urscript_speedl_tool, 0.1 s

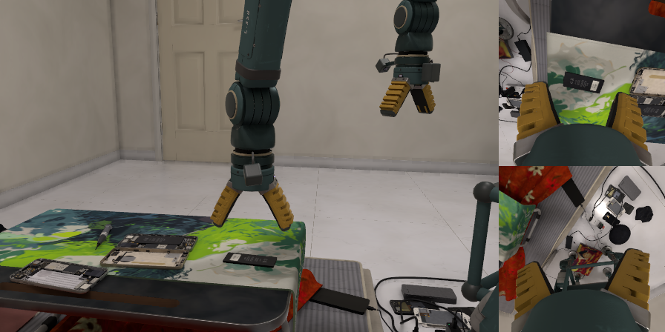R 337 86 904, 0 100 0, 82 0 57, 87. L 6 243 664, 0 100 0, -99 0 16, 77. Camera 671, 0 22 98, 100 0 0

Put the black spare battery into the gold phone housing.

speedl(in_tool([0.000, 0.001, 0.000, 0.00, 0.00, 0.00]), a=5) # right
rq_move(1) # right
speedl(in_tool([-0.045, 0.011, 0.129, -0.01, 0.02, 0.18]), a=5) # left
rq_move(33) # left
